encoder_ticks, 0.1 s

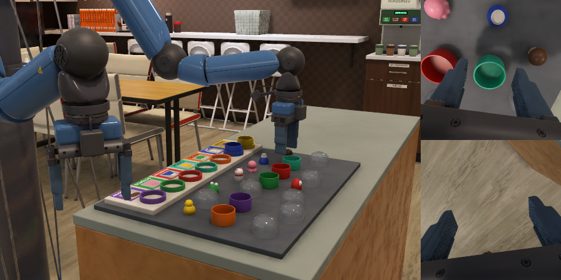R joints 5 16 99 0 -115 29, 515 -251 940, 0 0 -100, 56 83 0, 94. L joints 20 25 73 0 -98 -19, 556 384 870, 0 -1 -100, -1 100 -1, 59. Torso joints 737. Base. Camera 1062 -729 1226, -54 80 -27, 83 56 -1
2101,2227,3179,2048,736,2381,94,2271,2330,2880,2052,934,1833,59,737,0,0,2048

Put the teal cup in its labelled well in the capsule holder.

2101,2226,3181,2049,735,2381,94,2266,2361,2822,2052,965,1838,59,737,0,0,2048
